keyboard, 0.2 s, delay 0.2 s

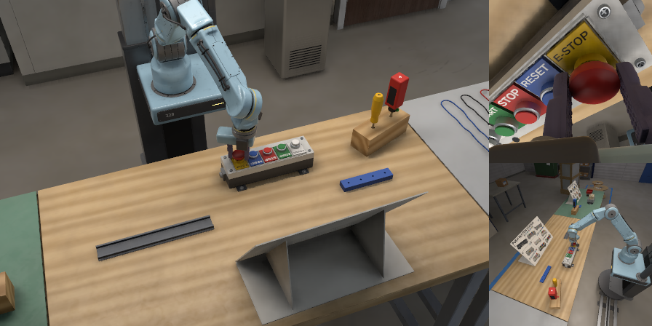R -17 1078 1118, -1 100 0, -98 0 19, 36. Base. Camera 1170, -1 70 71, 100 2 0

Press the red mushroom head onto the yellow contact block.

> s1 z15
